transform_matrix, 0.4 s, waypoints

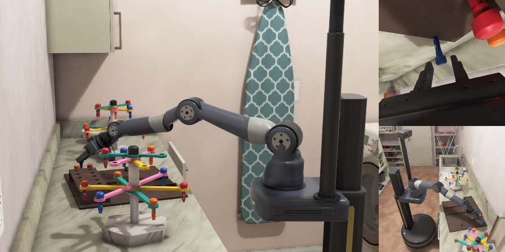R 855 -319 73, 73 -28 -62, 37 93 1, 38. Base. Camera 400 1821 633, 0 -98 -19, -100 0 0
matrix: -0.574 0.365 0.733 0.855 0.234 0.931 -0.280 -0.319 -0.784 0.011 -0.620 0.073; gripper: 0.038
base: 0.000 0.000 0.000

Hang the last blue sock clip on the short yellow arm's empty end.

matrix: -0.574 0.365 0.732 0.855 0.235 0.931 -0.280 -0.318 -0.784 0.011 -0.620 0.073; gripper: 0.000
